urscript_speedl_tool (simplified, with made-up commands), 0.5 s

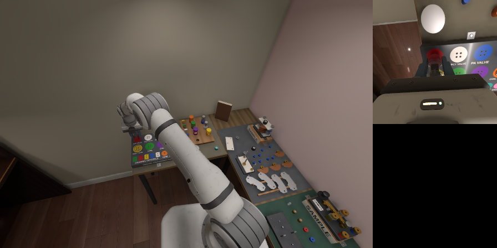R -317 741 592, 0 100 0, 97 0 23, 35. Base. Camera 1528, 0 73 69, 100 0 0

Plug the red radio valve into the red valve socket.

speedl(in_tool([0.000, 0.000, 0.024, 0.00, 0.00, 0.00]), a=5)
rq_move(199)
set_base([0.000, 0.000, 0.000])
